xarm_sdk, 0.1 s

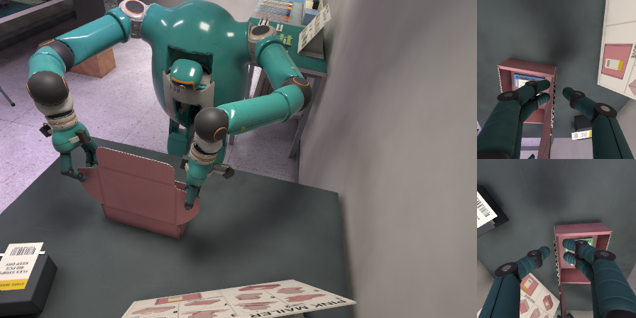R 584 -128 985, 8 16 -98, -99 7 -7, 20, tips 0 -19 145, 12 17 147, -12 18 146. L 592 159 984, 11 -16 -98, 99 14 9, 19, tips 0 18 146, 12 -18 147, -12 -17 147. Base. Camera 1017 300 1558, -73 -6 -68, -19 97 12
right.set_servo_cartesian([584.4, -127.6, 984.8, -175.7, 9.4, -93.4])
right.set_gripper_position(133)
right.move_thumb(0.0, -19.1, 145.2)
right.move_index(11.5, 17.3, 146.5)
right.move_middle(-11.5, 18.1, 146.4)
left.set_servo_cartesian([591.8, 159.1, 983.7, 174.8, 10.0, 97.3])
left.set_gripper_position(127)
left.move_thumb(0.0, 18.2, 145.6)
left.move_index(11.5, -17.8, 146.9)
left.move_middle(-11.5, -17.5, 146.8)
base.move(0.0, 0.0, 0.0)

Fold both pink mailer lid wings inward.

right.set_servo_cartesian([583.5, -127.6, 984.8, -175.7, 9.4, -95.9])
right.set_gripper_position(82)
right.move_thumb(0.0, -15.1, 145.2)
right.move_index(11.5, 12.3, 146.5)
right.move_middle(-11.5, 13.1, 146.4)
left.set_servo_cartesian([590.8, 159.2, 983.7, 175.3, 9.9, 99.4])
left.set_gripper_position(66)
left.move_thumb(0.0, 13.2, 145.6)
left.move_index(11.5, -11.8, 146.9)
left.move_middle(-11.5, -12.5, 146.8)
